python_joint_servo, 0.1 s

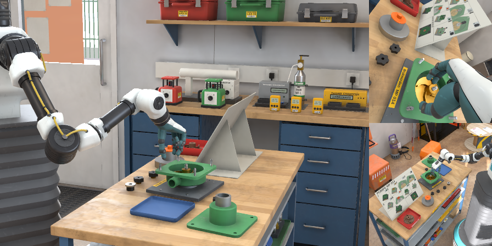R joints 7 39 114 45 -78 -5, 454 -354 130, 1 -1 -100, 93 36 1, 47, tips 15 16 124, 24 78 125, 6 78 125, -10 40 66, -22 39 59. Torso joints 461. Base. Camera -395 -1956 615, 48 85 -20, 87 -49 1
arm.servo_j([0.117, 0.683, 1.991, 0.791, -1.363, -0.080])
arm.gripper.move(0.047)
arm.move_thumb(0.015, 0.016, 0.124)
arm.move_index(0.024, 0.078, 0.125)
arm.move_middle(0.006, 0.078, 0.125)
arm.move_ring(-0.010, 0.040, 0.066)
arm.move_little(-0.022, 0.039, 0.059)
torso.move(0.461)
base.move(0.000, 0.000, 0.000)

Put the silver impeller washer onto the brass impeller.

arm.servo_j([0.016, 0.797, 2.064, 0.963, -1.289, -0.164])
arm.move_thumb(0.015, 0.015, 0.124)
arm.move_ring(-0.010, 0.040, 0.065)
